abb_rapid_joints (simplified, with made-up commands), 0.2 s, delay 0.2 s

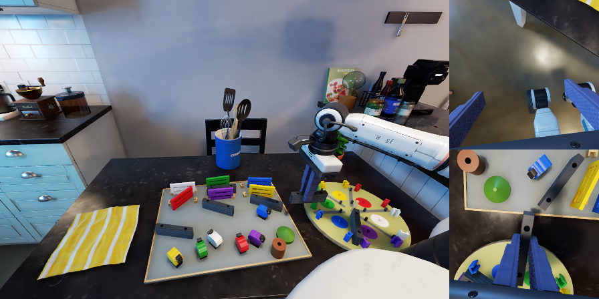R joints 106 108 -100 114 -92 96 -46, 276 -530 109, 1 0 -100, 79 -61 1, 14. L joints 104 49 -88 114 104 -98 67, 396 194 201, 0 0 -100, 0 -100 0, 128. Torso joints 303. Base. Head -42 31. Camera 137 -60 526, 64 -57 -51, -67 -74 0
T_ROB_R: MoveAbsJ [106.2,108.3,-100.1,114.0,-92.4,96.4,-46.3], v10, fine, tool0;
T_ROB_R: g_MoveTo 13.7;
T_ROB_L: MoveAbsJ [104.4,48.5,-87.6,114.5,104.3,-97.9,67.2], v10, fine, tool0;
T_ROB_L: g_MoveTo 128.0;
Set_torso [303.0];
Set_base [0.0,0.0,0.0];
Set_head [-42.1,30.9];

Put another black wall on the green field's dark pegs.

T_ROB_R: MoveAbsJ [106.1,116.4,-99.7,106.4,-95.7,96.4,-59.8], v300, fine, tool0;
T_ROB_R: g_MoveTo 0.0;
T_ROB_L: MoveAbsJ [104.2,48.6,-87.7,114.6,104.1,-97.7,67.2], v10, fine, tool0;
Set_torso [304.2];
